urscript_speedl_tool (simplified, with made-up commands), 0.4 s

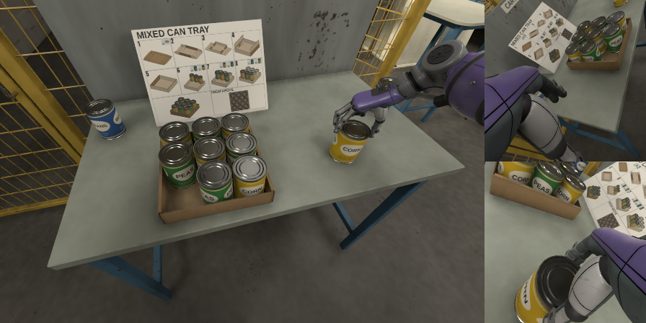R 320 401 452, 0 100 0, -95 0 30, 76, tips 16 3 125, 24 95 127, 6 92 125, -10 40 61. L -492 196 74, 0 100 0, -51 0 -86, 96, tips 15 10 124, 24 -104 125, 6 -105 126, -10 -40 66. Base. Head -14 50. Camera 1353, 0 77 64, 100 0 0

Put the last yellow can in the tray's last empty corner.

right: speedl(in_tool([0.061, 0.077, -0.150, -0.01, -0.01, -0.25]), a=5)
right: rq_move(94)
right: set_thumb([0.000, 0.000, 0.000])
right: set_index([0.000, 0.000, 0.000])
right: set_middle([0.002, -0.005, 0.000])
right: set_ring([0.000, 0.003, -0.007])
left: speedl(in_tool([0.000, 0.000, 0.000, 0.00, 0.00, 0.00]), a=5)
left: rq_move(0)
left: set_thumb([0.000, 0.000, 0.000])
left: set_index([0.000, 0.000, 0.000])
left: set_middle([0.000, 0.000, 0.000])
left: set_ring([0.000, 0.000, 0.000])
set_base([0.000, 0.000, 0.000])
set_head([0.00, 0.00])
